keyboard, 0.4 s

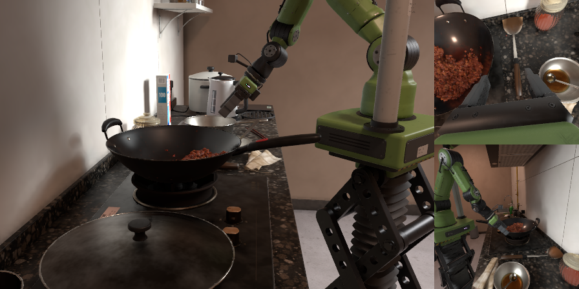R 27 249 1292, -65 76 5, 7 0 100, 76. Camera 450, 0 27 96, 100 -1 0

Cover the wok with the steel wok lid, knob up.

> a18 r60 s70 q10 j1
